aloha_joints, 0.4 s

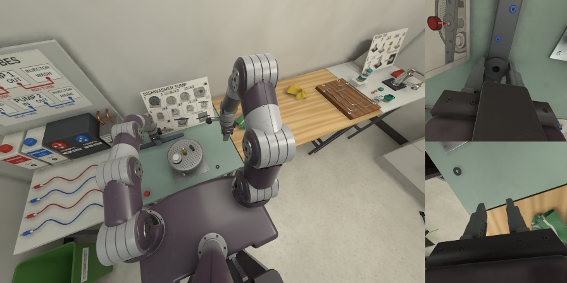R joints 9 17 34 107 0 23 90, 384 -242 1020, -1 0 -100, 98 -17 -1, 37. L joints -5 75 15 45 0 45 -85, 587 140 869, 0 0 -100, -100 0 0, 42. Torso joints 832. Base. Camera 6 -24 1691, 47 -18 -86, -36 -93 0
[-0.092, 1.308, 0.263, 0.787, 0.002, 0.784, -1.482, 0.45, 0.165, 0.292, 0.592, 1.861, 0.003, 0.402, 1.577, 0.40, 0.832, 0.000, 0.000, 0.000]

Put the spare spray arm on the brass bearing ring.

[-0.094, 1.237, 0.288, 0.842, 0.002, 0.773, -1.480, 0.34, 0.165, 0.292, 0.592, 1.862, 0.003, 0.401, 1.576, 0.40, 0.832, 0.000, 0.000, 0.000]
